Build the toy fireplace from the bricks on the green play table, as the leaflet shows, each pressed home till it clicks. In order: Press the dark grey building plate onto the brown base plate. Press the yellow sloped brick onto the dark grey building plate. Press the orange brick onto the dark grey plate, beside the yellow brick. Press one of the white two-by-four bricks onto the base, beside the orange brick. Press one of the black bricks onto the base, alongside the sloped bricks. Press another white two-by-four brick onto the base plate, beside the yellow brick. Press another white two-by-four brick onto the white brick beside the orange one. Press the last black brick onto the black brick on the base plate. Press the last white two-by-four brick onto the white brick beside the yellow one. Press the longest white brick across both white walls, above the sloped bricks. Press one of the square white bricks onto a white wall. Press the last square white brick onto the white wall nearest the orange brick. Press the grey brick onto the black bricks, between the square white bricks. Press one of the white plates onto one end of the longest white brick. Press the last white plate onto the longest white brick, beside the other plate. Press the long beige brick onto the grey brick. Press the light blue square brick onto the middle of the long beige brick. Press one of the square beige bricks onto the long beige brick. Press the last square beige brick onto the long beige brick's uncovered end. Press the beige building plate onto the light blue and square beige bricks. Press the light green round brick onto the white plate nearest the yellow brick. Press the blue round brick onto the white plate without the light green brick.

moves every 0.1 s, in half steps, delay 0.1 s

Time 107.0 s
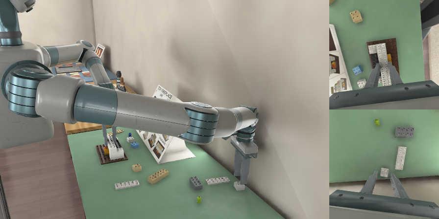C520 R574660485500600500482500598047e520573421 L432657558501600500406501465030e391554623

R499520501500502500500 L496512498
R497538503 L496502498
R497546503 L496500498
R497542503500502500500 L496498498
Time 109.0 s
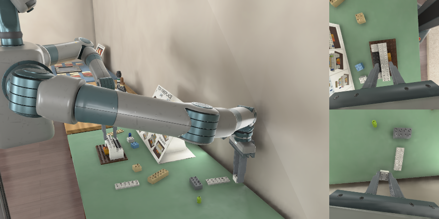C520 R570658487500600500483500598030e521571419 L433649560500600500409500459037e388549624

R373476556500494500500 L515492540500452500500
R364480561 L518498543500450500500e478496506
R361482561500494503500 L518500543500450500500
R359484562500494503500 L519500545501448499500
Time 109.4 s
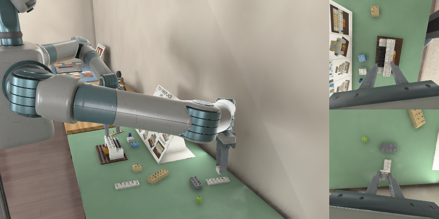C520 R551655496501600500480500598030e521570418 L435648566500600500422500437047e384548626

R361484564500494503500 L518500543501448499500
R359482565500494503500 L518500543500448500500
R361482564500494500500 L518500543500448500500
R361482564500494500500 L518500543500450500500
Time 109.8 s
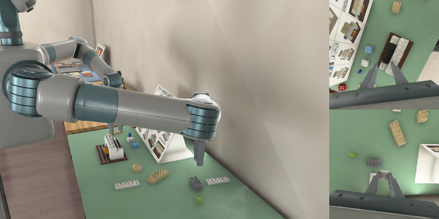C520 R529652507500600500477500597030e521570424 L439648573500600500443500418047e380549627

R361482561501494501500 L518500543500450500500
R361482561500494503500 L518500543500448500500
R361482561500494503500 L519498542501448499500e493500501
R362482562500494500500e483502591 L519498542501448499500e497498500
